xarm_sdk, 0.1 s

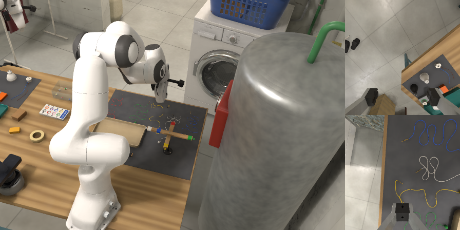R 655 -425 89, 5 -26 -97, -98 -19 0, 0. L 722 419 227, 6 -2 -100, -62 -79 -2, 80. Camera -525 -775 1218, 68 17 -72, 32 -95 7
right.set_servo_cartesian([655.4, -424.6, 88.9, 180.0, -15.0, -79.2])
right.set_gripper_position(5)
left.set_servo_cartesian([721.9, 419.2, 226.7, -178.9, -3.4, -38.1])
left.set_gripper_position(850)

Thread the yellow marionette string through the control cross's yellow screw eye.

right.set_servo_cartesian([655.3, -424.6, 88.6, 179.9, -15.2, -79.1])
right.set_gripper_position(138)
